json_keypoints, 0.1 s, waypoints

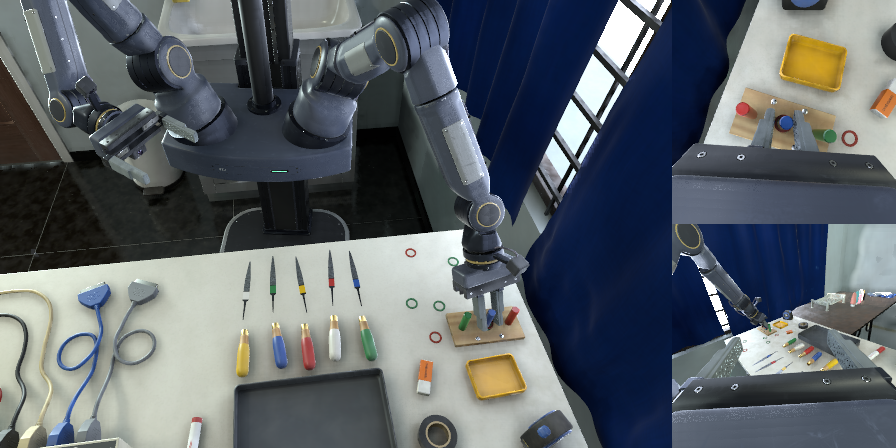R 388 -89 1080, 48 88 -7, 88 -48 -2, 110. L 552 500 833, 51 21 -83, 38 -93 0, 23. Camera 980 223 1616, -64 -2 -77, -4 100 0
{"right": {"points": [330.6, -194.4, 1088.9, 330.8, -58.1, 1081.9, 444.9, -120.4, 1078.7]}, "left": {"points": [490.6, 475.3, 932.5, 560.4, 480.3, 832.7, 544.1, 520.3, 832.7]}}

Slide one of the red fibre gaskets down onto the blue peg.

{"right": {"points": [330.3, -194.3, 1088.9, 330.6, -58.0, 1082.0, 444.6, -120.3, 1078.9]}, "left": {"points": [490.3, 474.8, 927.1, 560.0, 481.1, 827.5, 544.5, 519.3, 827.6]}}
